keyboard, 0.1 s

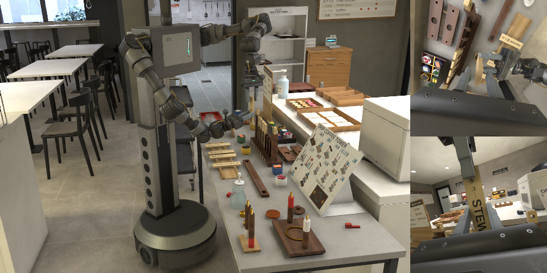R 227 596 1959, 90 -33 28, 30 0 -95, 35. L 233 517 1962, 0 100 1, -95 1 -30, 34. Base. Camera 855, -1 35 94, 100 3 0

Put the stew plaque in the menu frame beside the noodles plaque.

R> x10
